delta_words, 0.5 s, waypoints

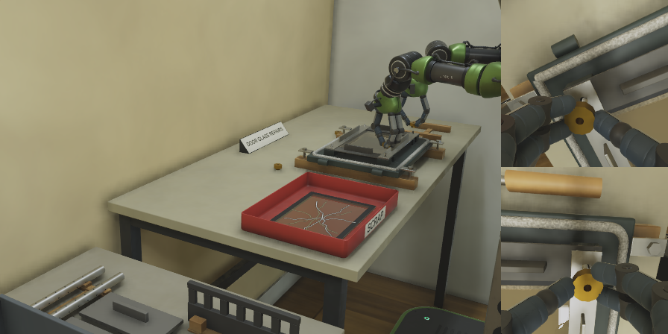R 553 461 1863, 7 100 -3, 93 -8 -37, 13, tips 0 -15 143, 12 14 145, -12 16 145. L 405 461 1609, 4 100 -7, -48 8 87, 13, tips 0 14 143, 12 -16 145, -12 -16 146. Base. Camera 578, 1 32 95, 100 -2 0

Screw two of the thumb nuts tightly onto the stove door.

R right 2 down 12 away 1 close 13t500526487i500478489m500474487 L down 13 tipaway 0 close 13t500476488i500523490m500525488 B500501500
